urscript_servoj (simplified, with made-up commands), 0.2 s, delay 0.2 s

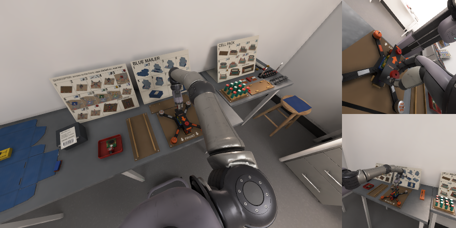R joints 96 18 25 36 -23 -101 -169, 519 -246 96, 0 -1 -100, -98 22 0, 19, tips 13 23 104, 20 55 105, 5 54 105, -8 36 47. Torso joints 812. Base. Head -22 55. Camera 118 -29 664, 53 -21 -82, -38 -93 0
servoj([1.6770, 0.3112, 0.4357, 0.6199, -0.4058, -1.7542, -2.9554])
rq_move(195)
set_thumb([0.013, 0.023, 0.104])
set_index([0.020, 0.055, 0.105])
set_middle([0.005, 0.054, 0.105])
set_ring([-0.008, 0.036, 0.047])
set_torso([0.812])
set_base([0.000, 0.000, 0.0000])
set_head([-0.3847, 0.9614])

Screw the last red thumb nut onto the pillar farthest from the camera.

servoj([1.6285, 0.2948, 0.4393, 0.5634, -0.4020, -1.7567, -2.9673])
rq_move(243)
set_thumb([0.014, 0.031, 0.102])
set_index([0.019, 0.051, 0.104])
set_middle([0.005, 0.051, 0.104])
